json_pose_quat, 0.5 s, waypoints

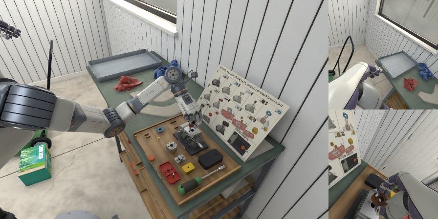R 432 -605 149, 0 -14 -99, -70 -71 10, 26, tips 15 25 124, 24 66 125, 6 66 125, -10 42 56, -22 41 51. L 518 273 437, 25 -72 -64, -91 -41 11, 96, tips 15 12 123, 21 -106 124, 4 -106 125, -13 -107 122, -28 -104 102. Camera -219 -630 739, 75 18 -63, 23 -97 0
{"right": {"position": [0.432, -0.605, 0.149], "rotation": [0.065, 0.924, -0.376, 0.025], "gripper": 0.026, "thumb": [0.015, 0.025, 0.124], "index": [0.024, 0.066, 0.125], "middle": [0.006, 0.066, 0.125], "ring": [-0.010, 0.042, 0.056], "little": [-0.022, 0.041, 0.051]}, "left": {"position": [0.518, 0.273, 0.437], "rotation": [0.269, 0.773, -0.473, 0.327], "gripper": 0.096, "thumb": [0.015, 0.012, 0.123], "index": [0.021, -0.106, 0.124], "middle": [0.004, -0.106, 0.125], "ring": [-0.013, -0.107, 0.122], "little": [-0.028, -0.104, 0.102]}}

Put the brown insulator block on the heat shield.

{"right": {"position": [0.432, -0.605, 0.117], "gripper": 0.011, "thumb": [0.016, 0.033, 0.122], "index": [0.023, 0.063, 0.125], "middle": [0.006, 0.062, 0.124], "ring": [-0.011, 0.043, 0.056], "little": [-0.021, 0.041, 0.051]}}
